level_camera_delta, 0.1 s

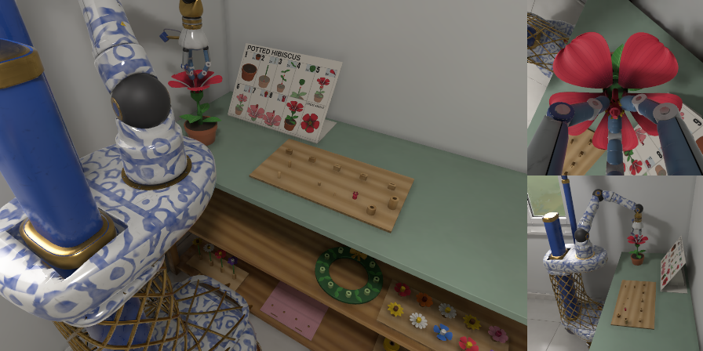R -227 415 1089, -6 100 -1, 48 4 88, 15, tips 0 -16 146, 14 8 146, -13 7 146. Camera 669, 0 61 79, 100 0 0

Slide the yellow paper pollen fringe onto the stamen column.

R501503500500500500485t500506497i491495495m509495495
